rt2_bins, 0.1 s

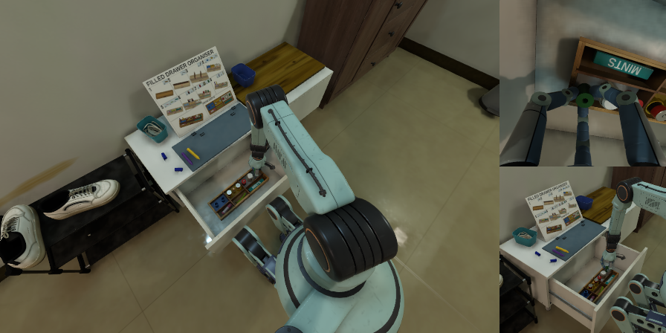R 412 -202 56, -1 2 -100, 26 96 2, 19, tips 0 -15 146, 18 10 146, -15 9 146. Base. Camera 71 167 1048, 34 -32 -89, -68 -73 0

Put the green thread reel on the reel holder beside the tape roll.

0 128 128 126 128 128 128 247 128 128 128 128 128 128 128 128 128 128 128 128
